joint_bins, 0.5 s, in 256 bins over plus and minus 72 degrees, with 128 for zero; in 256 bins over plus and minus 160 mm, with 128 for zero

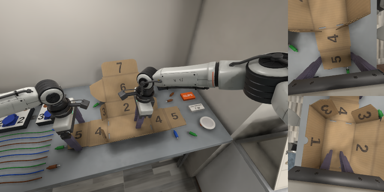R joints 87 7 -111 72 -78 61 -41, 490 24 17, -4 17 -98, 98 21 0, 30. L joints 69 56 -86 103 75 -79 -29, 437 276 12, 0 0 -100, -98 -21 0, 119. Torso joints 376. Base. Camera 150 -1 546, 70 -1 -72, -2 -100 0

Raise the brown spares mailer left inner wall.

127 127 128 127 128 128 128 60 142 123 133 133 139 112 136 199 128 128 128 128
